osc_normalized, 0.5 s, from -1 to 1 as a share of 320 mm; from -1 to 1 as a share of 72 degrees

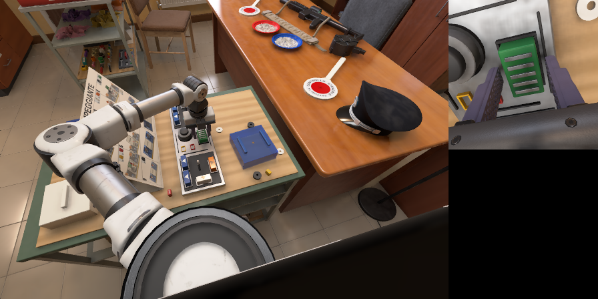R 743 -58 58, -1 0 -100, 0 -100 0, 48. Base. Camera 239 -18 674, 54 -15 -83, -26 -97 0

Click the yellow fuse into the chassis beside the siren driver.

[-0.068, -0.065, 0.116, -0.001, -0.002, 0.032, 0.56, 0.000, 0.000, 0.000]
